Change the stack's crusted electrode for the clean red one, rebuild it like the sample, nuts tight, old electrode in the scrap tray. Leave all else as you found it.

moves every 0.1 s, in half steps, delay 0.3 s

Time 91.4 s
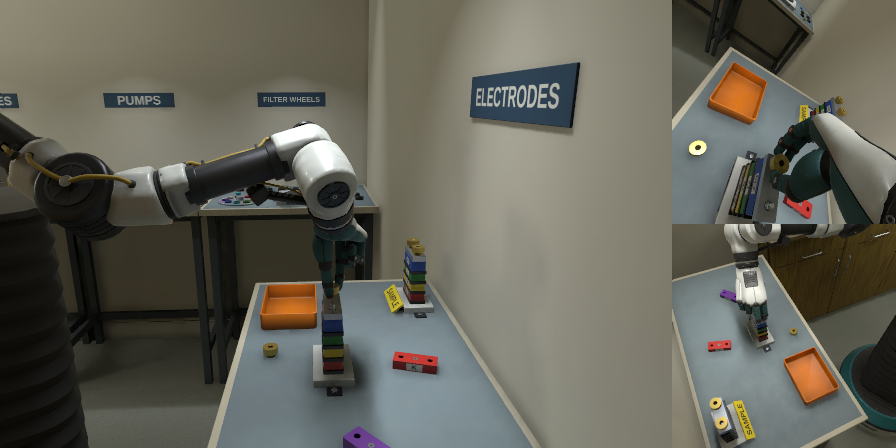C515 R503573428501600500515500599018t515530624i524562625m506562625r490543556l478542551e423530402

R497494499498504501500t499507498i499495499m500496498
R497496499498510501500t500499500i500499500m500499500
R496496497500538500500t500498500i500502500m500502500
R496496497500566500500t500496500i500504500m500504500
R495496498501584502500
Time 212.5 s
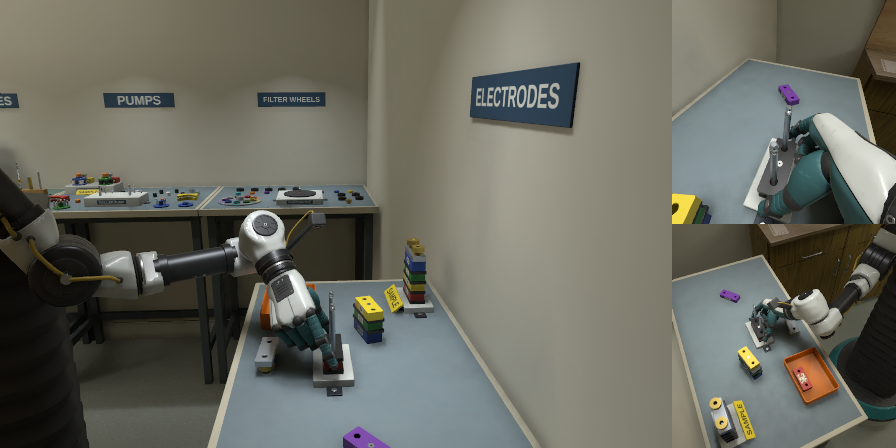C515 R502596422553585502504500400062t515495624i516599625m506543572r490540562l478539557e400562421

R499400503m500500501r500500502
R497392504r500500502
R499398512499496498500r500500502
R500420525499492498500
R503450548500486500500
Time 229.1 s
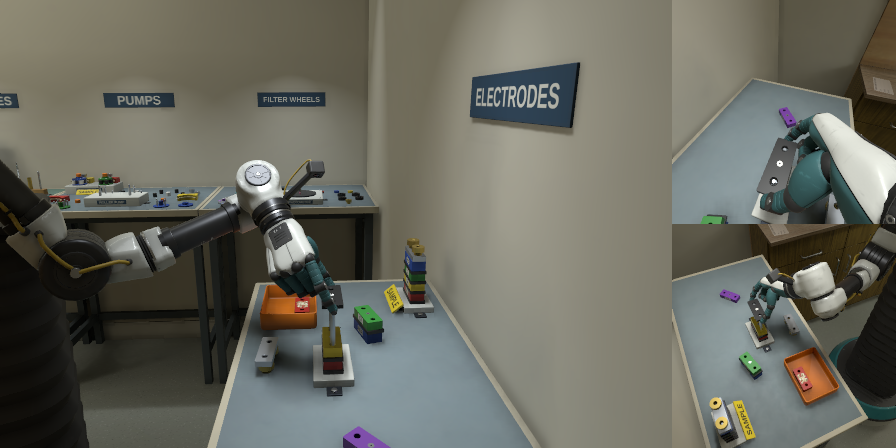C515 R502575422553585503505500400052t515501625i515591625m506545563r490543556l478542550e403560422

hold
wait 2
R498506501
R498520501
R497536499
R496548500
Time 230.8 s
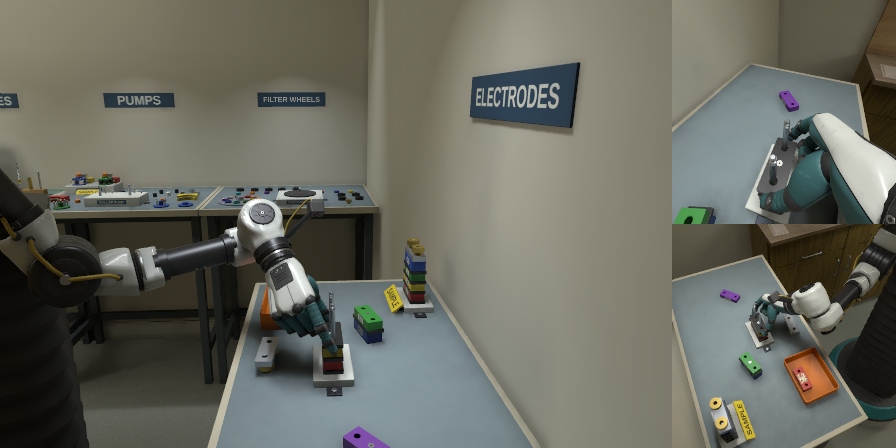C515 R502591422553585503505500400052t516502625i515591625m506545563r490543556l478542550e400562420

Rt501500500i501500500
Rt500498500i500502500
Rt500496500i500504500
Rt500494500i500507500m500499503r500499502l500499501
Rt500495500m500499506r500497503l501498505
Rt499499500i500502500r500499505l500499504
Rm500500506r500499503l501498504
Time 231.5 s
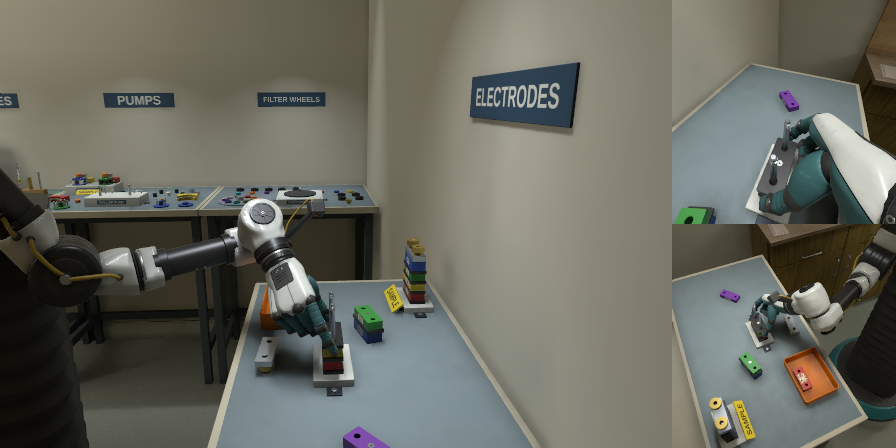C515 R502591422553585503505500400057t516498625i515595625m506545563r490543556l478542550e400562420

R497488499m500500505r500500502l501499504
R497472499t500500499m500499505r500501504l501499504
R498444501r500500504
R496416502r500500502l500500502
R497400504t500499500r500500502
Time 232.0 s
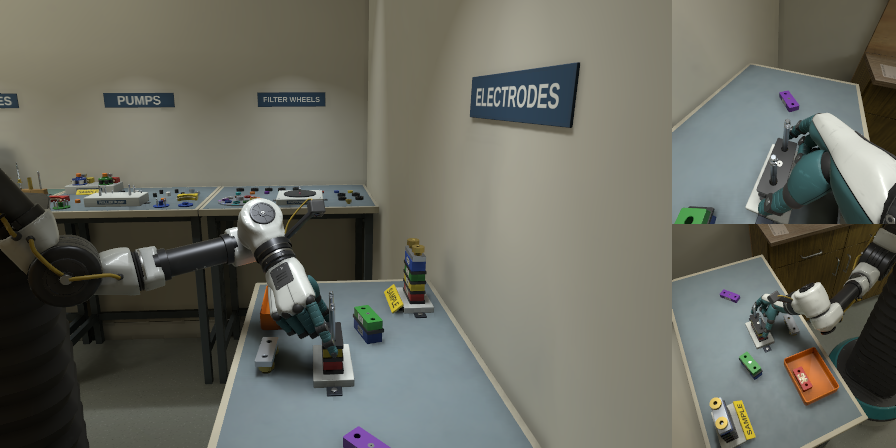C515 R502590422553585503505500400061t515496625i515599625m506544572r490541561l479539557e401562420

R499396507500498500500r500499501
R501410515500496500500
R503440528500492500500r500499501
R507480544498488501500
R511516560498482501500
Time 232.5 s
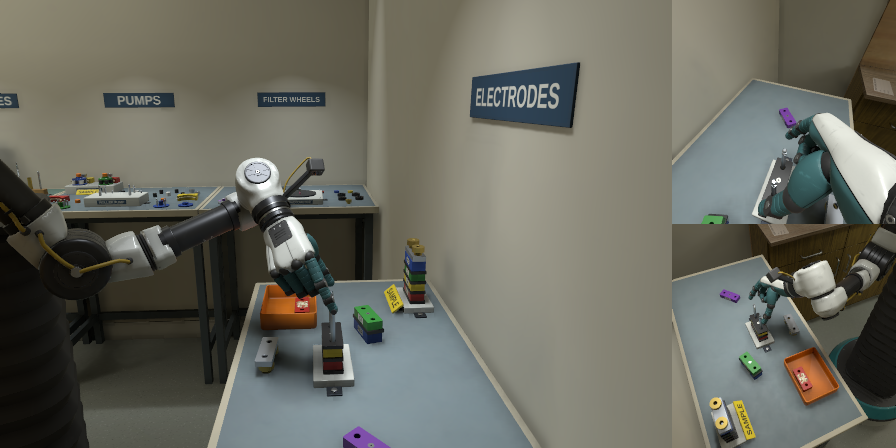C515 R502568423553585504506501400061t515495624i515599625m506543574r490541565l479539559e406558423

R515542573499478498500
R518560578499476498500
R524572571499478498500
R530578559500484500500
R530570541502490499500
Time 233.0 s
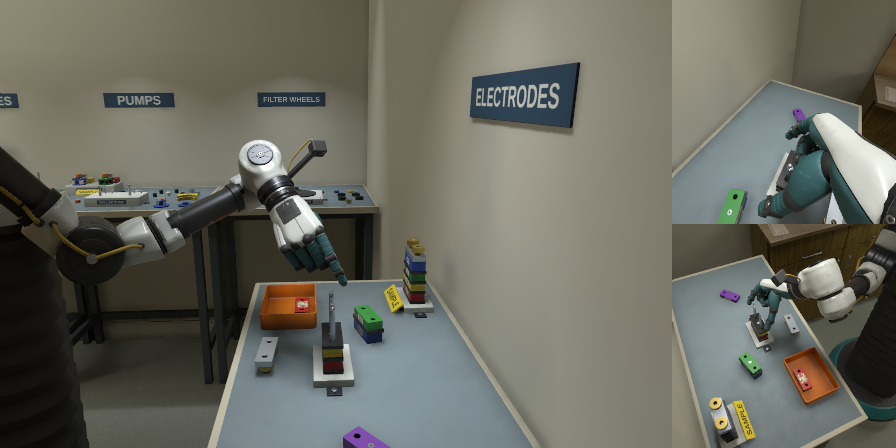C515 R506570437552585510520500402061t515495624i515599625m506543574r490540566l479539560e404557432

R525550526502494499500
R514528511
R506510503
hold
hold
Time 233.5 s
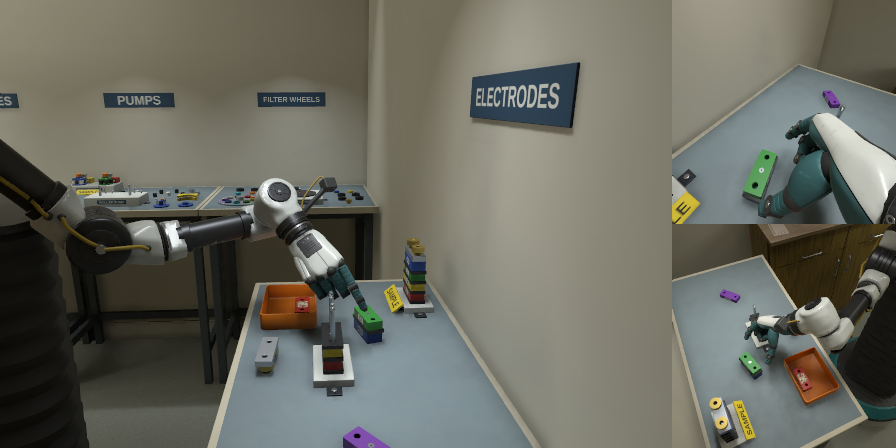C515 R513587449550585516531499405061t515495624i515599625m506543574r490540566l479539560e407553435

hold
R503508501
R510520502
R518530504
R522532507
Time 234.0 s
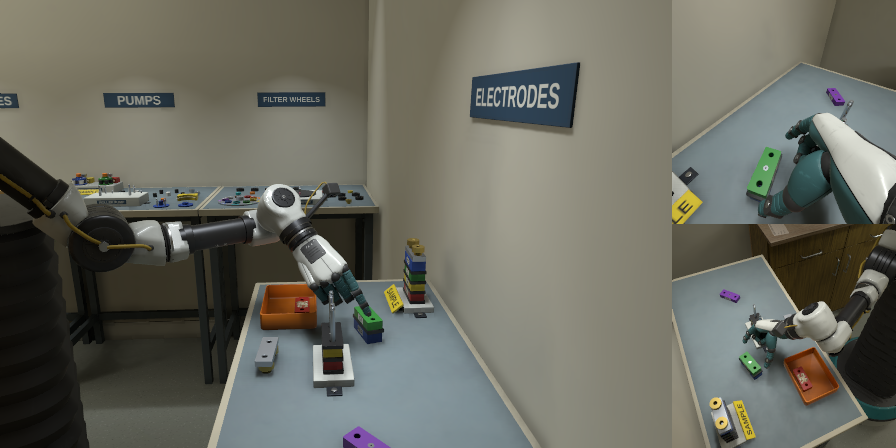C515 R514589449550585516531500405061t515495624i515599625m506543574r490540566l479539560e408553435

R517526507
R509516504
hold
hold
hold
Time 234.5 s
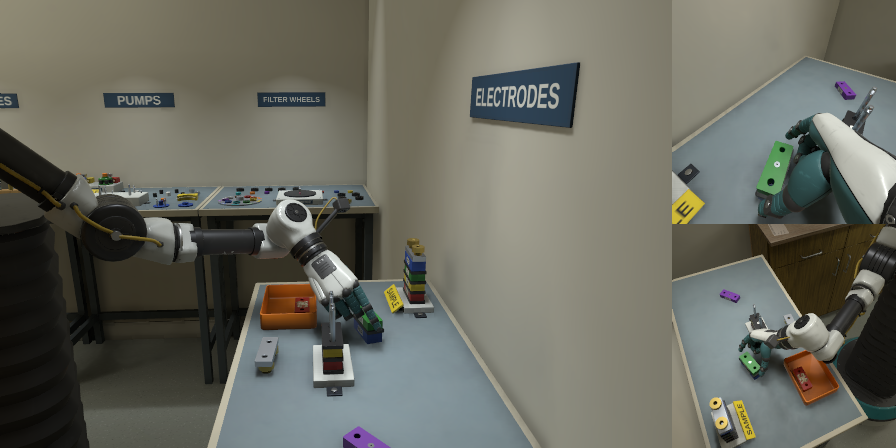C515 R519597450550585516531500405061t515495624i515599625m506543574r490540566l479539560e413549436

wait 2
Rt500505500i500494500
R498496501
Rt500505500i500495500
Rt500505500i500495500
Rt500505500i500495500
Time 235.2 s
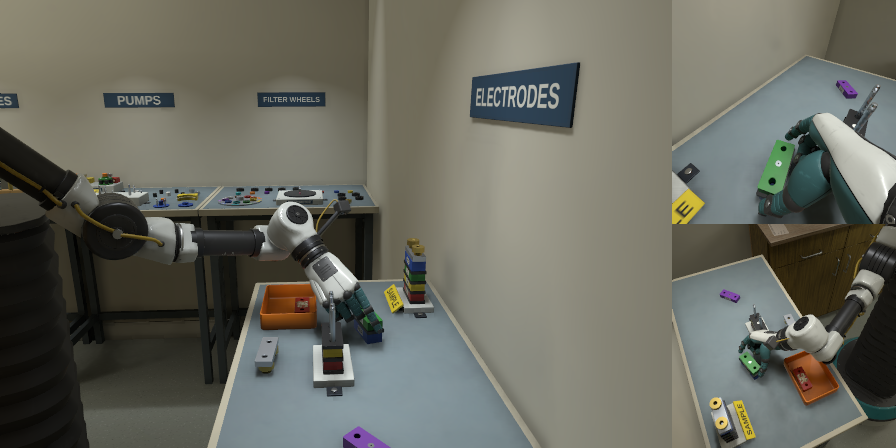C515 R519597450550585516531500405055t515499624i515594625m506543574r490540566l479539560e413549436

Rt500505500i500495500
Rt500505500i500495500
Rt500502500i500497500
Rt500508500i500492500m500500498r500500498l500500499
Rt501513500i501486500m500500497r500500497l501500497
Rt501515500i501485500m500500497
Rt501517500i501484500m500500497r500500497l501501497
R496490502m500500497r500500497l501500497
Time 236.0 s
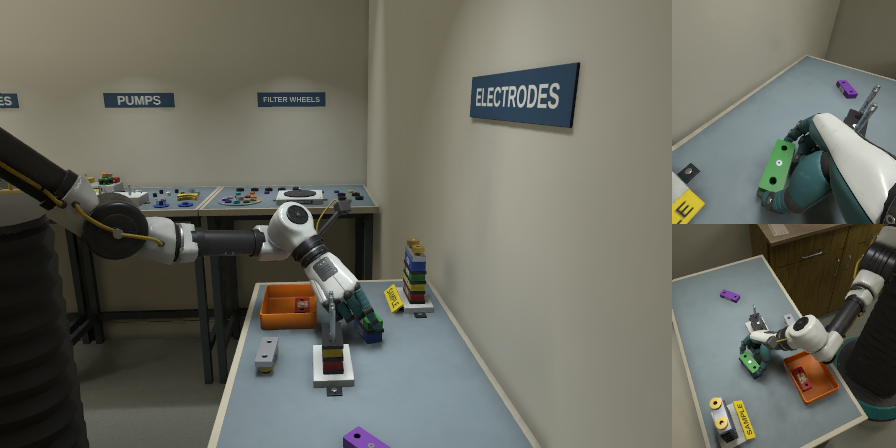C515 R519597450550585516531500405046t515505624i515588625m506543573r490540565l478539559e413549436

R496480502i501484499m500500497r500500497l500500498
R498458501m500500497r500500497l500500498
R497432499
R495412496t500516499m500500497r500501497l500501498
R490402489500502500500
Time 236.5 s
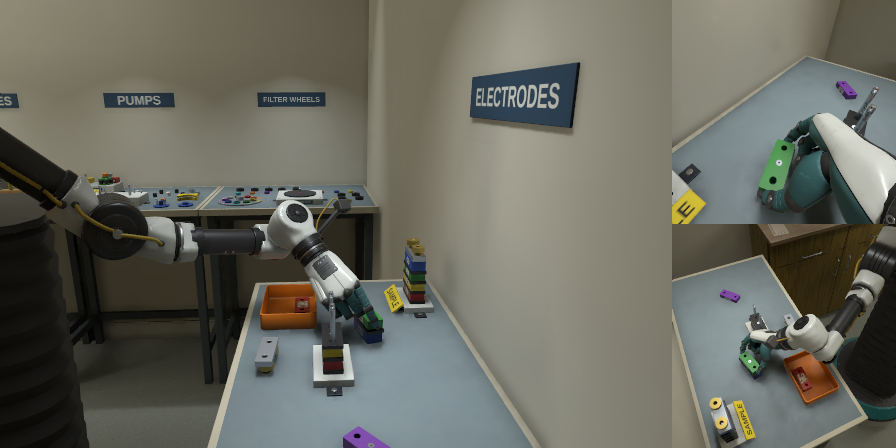C515 R519595450550585516531500405045t515506625i515587626m506543569r490540561l479539555e413549436

R484408477500506500500
R473428460500510500500m500501498r499501499l500501499
R462454441500516500500
R451474424500522500500
R449488419500524500500m500501499r500502499l500501499
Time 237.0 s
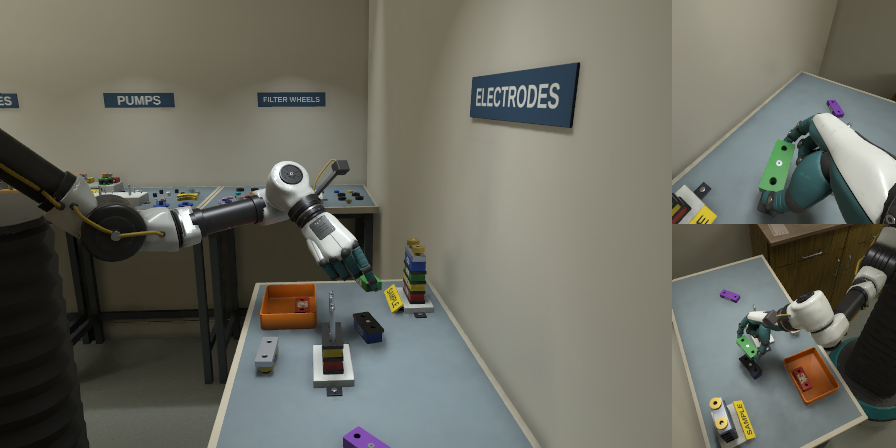C515 R517573447551585515528500404045t515505624i515586625m506543565r490541557l479540552e411550435

R448494417500524500500
R455496431498520501500
R468498451498514501500
R482498473500508500500
R492496489
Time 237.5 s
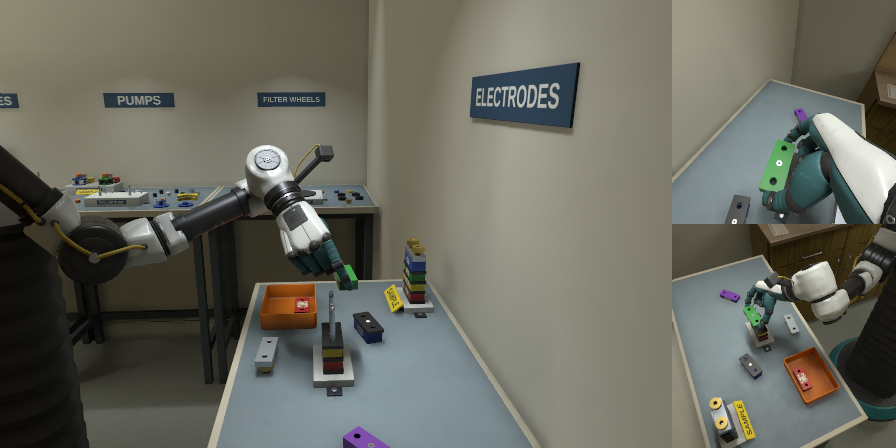C515 R505569427553585506510501401046t515505624i515587625m506545563r490543556l478542551e406558424

hold
hold
R496498502
R496502502497502499500
R496506505
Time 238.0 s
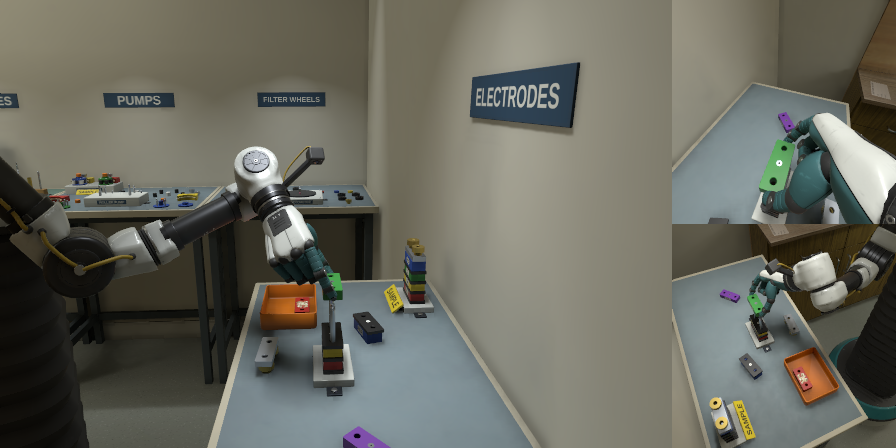C515 R502569421553585503505501400046t515505624i515587625m506545563r490543556l478542551e405559422

R497508506498502501500
R497508504500502500500t502516499
R498506501
R497506499
R496506500
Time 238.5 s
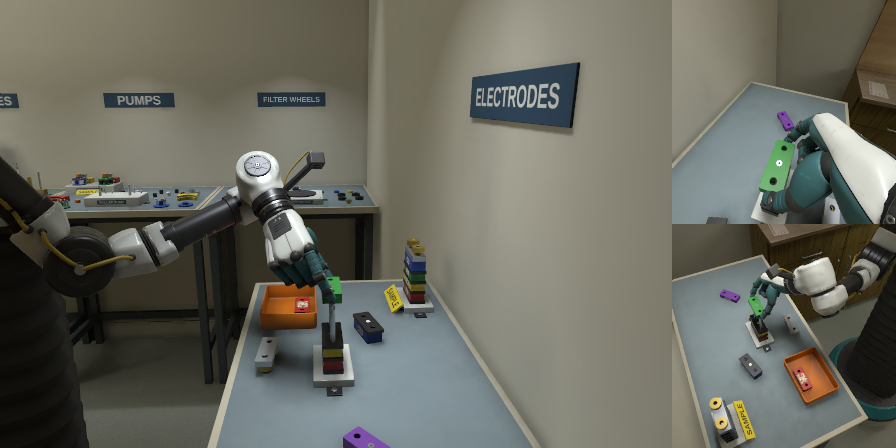C515 R502571422553585501504499400046t515505624i515586625m506545563r490543556l478542551e405559423

R496506500
R498506501
hold
hold
hold
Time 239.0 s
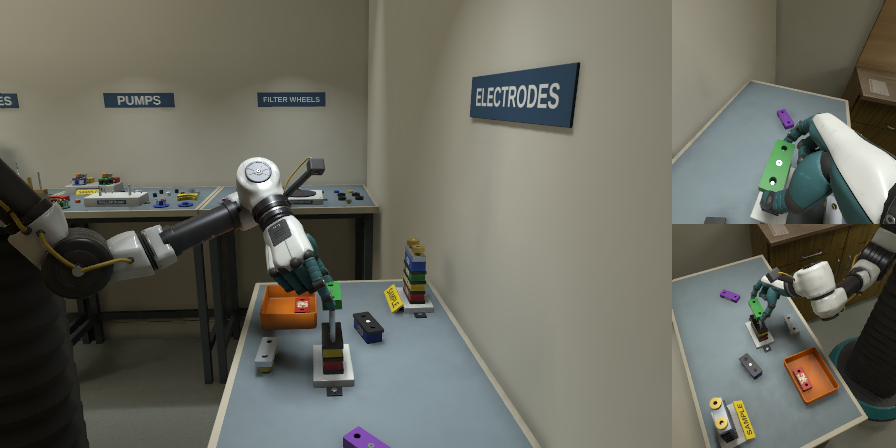C515 R502574422553585501504499400046t516505624i515586625m506545563r490543556l478542551e404560422

R496512502
R496530502
R496550500
R497556499
R496548500
R496528502
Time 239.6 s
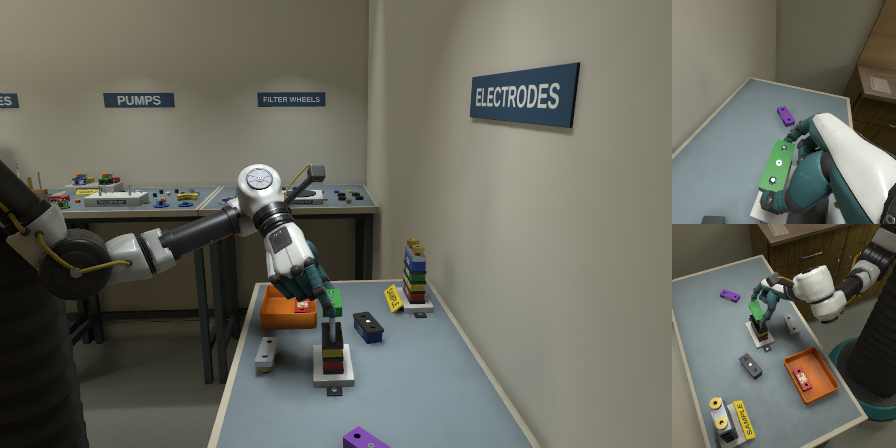C515 R502578422553585501504499400046t516505624i515587625m506545563r490543556l478542551e402561422

R496510502
hold
hold
hold
Rt500508500i500492500
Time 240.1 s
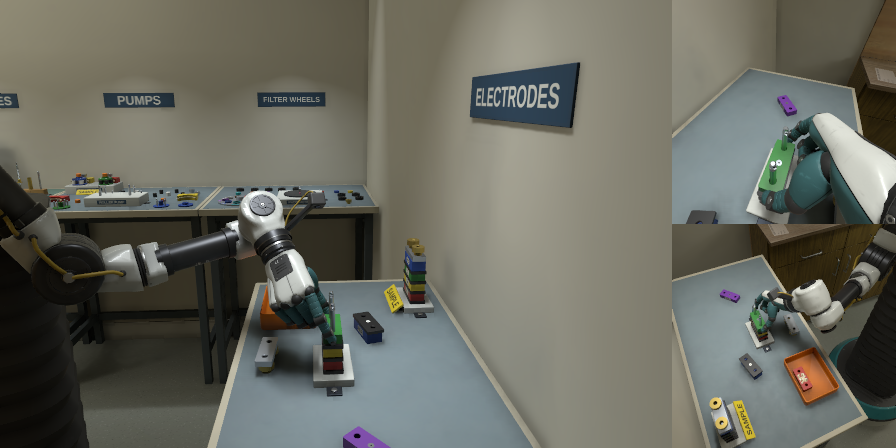C515 R502588422553585501504499400046t516505624i515587625m506545563r490543556l478542551e401562421

Rt499500500i499500500
Rt500498500i500502500
Rt500496500i500504500
Rt500490500i500510500m500499503r500499502l500499501
Ri500510500m500499506r500497503l501498505
Rt500495500i500506500r500498506l500499503
Rm500500506r500499504l501499505
R498488501m500500506l501499504
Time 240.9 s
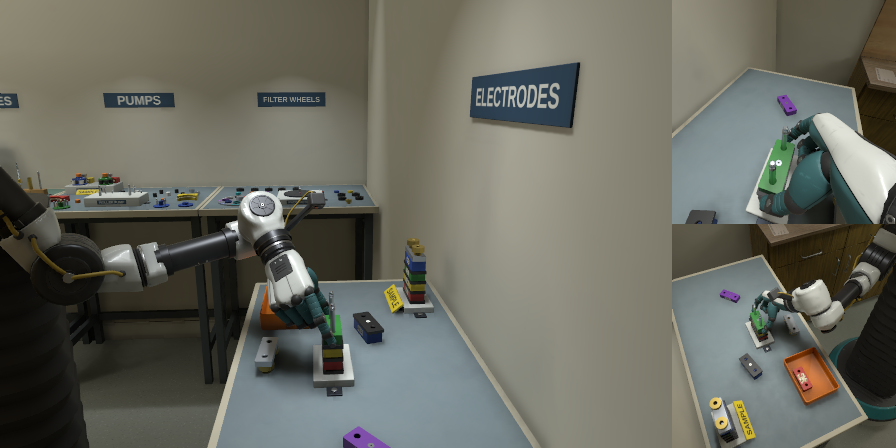C515 R502588422553585501504499400061t515495624i515598625m506544566r490542558l478541552e401562421

R498474501r500500502
R498450501r500500502l500499502
R498424501r500500502l500500502
R497408506500498500500r500500502
R492410515500494500500r500500502
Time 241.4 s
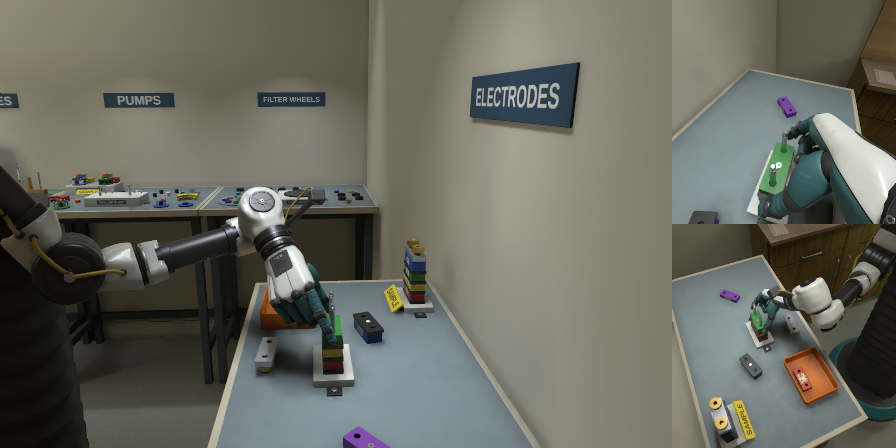C515 R502583422553585501504499400062t515494624i515599626m506544574r490540563l479539558e402561421

R490426532500488500500r500500502
R486446550500482500500
R483472567500476500500
R485494575499472498500
R494518571499474498500
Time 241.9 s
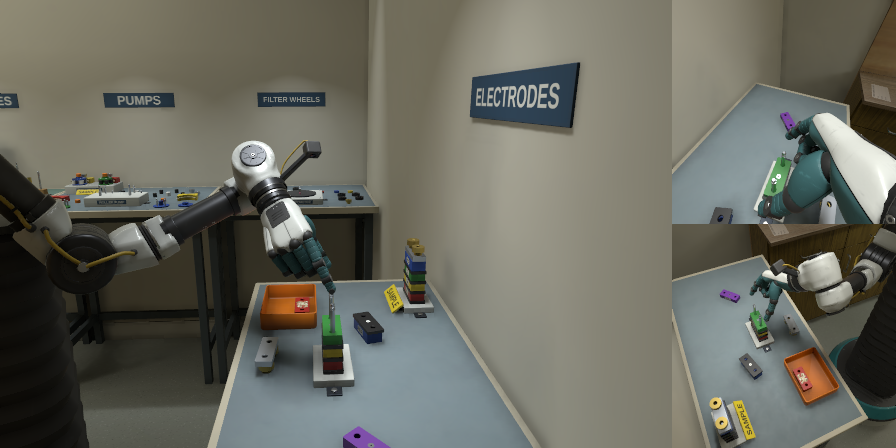C515 R500564428552585506512500401062t515494624i515599626m506544574r490540566l479539560e404558427

R508538559500480500500
R526558541500488500500
R540576529
R549584520
R548582518
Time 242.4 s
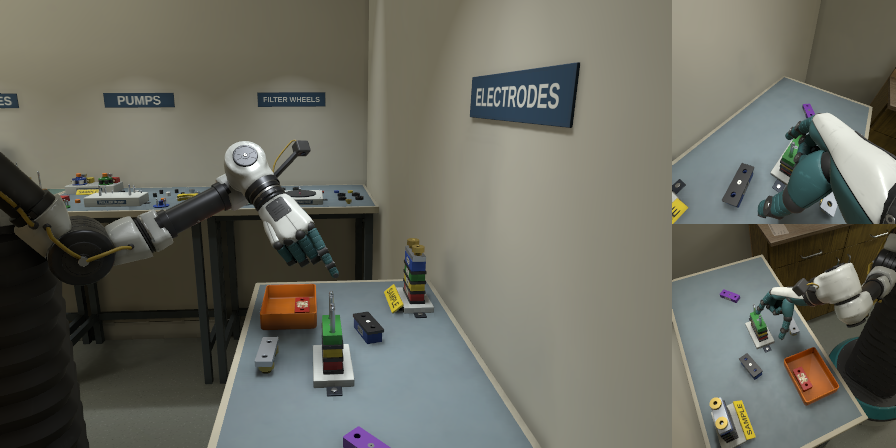C515 R501571444550585515530499405062t515494624i515599626m506544574r490540566l479539560e399558434

R539568514
R527546509
R515524503
R504508503
hold
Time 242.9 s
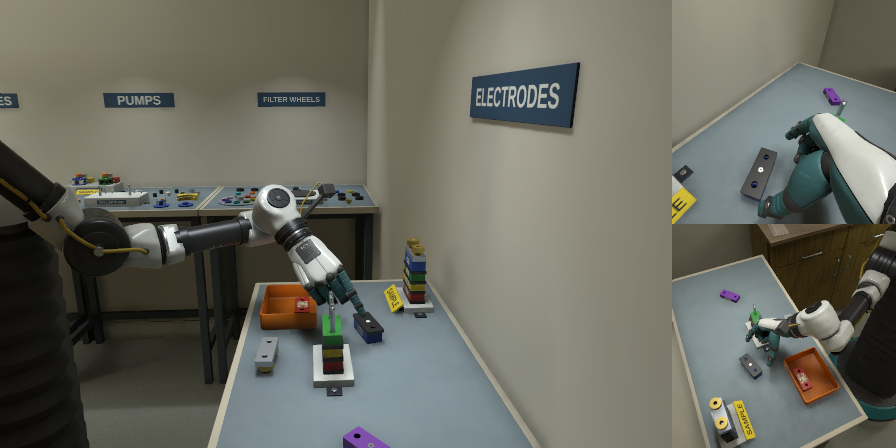C515 R513590449550585515531499405062t515494624i515599626m506544574r490540566l479539560e407554434

hold
hold
R505508502
R513520502503498501500
R520530503
R521532505
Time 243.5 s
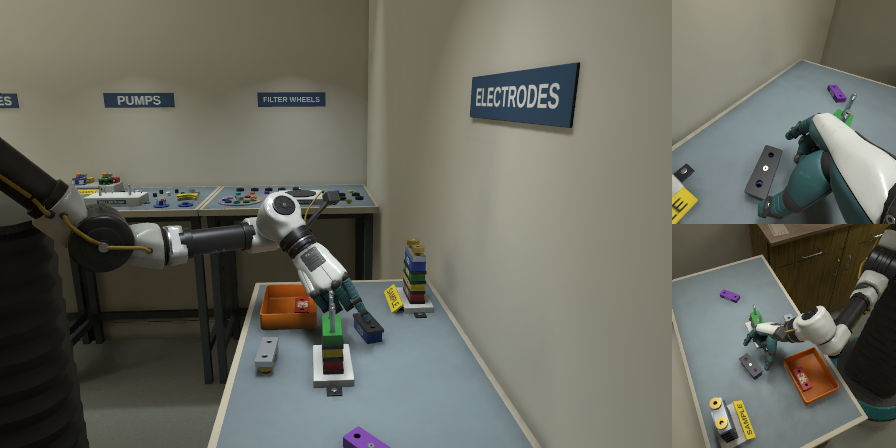C515 R514592449551585516531499405062t515494624i515599626m506544574r490540566l479539560e408553435

R516526505
R509516504
hold
hold
hold
